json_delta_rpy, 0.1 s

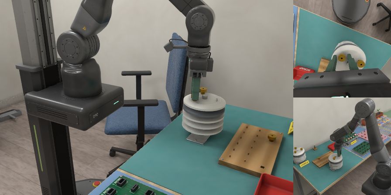R 501 17 157, 0 0 -100, -37 93 0, 34. Base. Camera 745 -754 480, -44 81 -39, 88 47 0

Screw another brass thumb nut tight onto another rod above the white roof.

{"arm": {"rotation": {"roll": 0.0, "pitch": 0.0, "yaw": 10.8}}}
